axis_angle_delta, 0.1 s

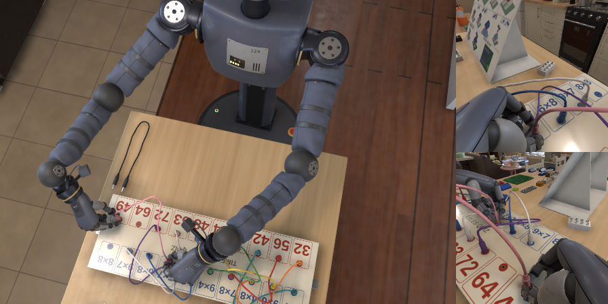R 669 -223 53, -26 53 -81, 90 44 0, 0, tips 15 37 124, 16 57 125, 7 45 63, -10 43 56, -22 42 51. L 734 -33 60, -12 -57 -81, -98 21 0, 0, tips 15 -36 124, 16 -58 125, 7 -44 74, -10 -40 65, -21 -39 59. Base. Camera 842 189 1291, -35 -13 -93, -31 95 -1

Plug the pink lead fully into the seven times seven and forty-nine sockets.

right position: -0.1 0.0 0.2; gripper: 0.0; thumb: 0.6 2.8 -1.3; index: 0.6 -2.8 -1.5; middle: 0.0 0.0 0.0; ring: 0.0 -0.1 0.1; little: 0.0 0.0 0.0
left position: -0.1 0.0 -0.1; rotation: -0.54 -0.57 0.62 0.2; thumb: 0.4 -3.1 -1.4; index: 0.6 3.0 -1.5; middle: 0.0 0.0 -0.2; ring: 0.0 0.1 -0.2; little: 0.0 0.0 -0.2
base: 0.0 0.0 0.0
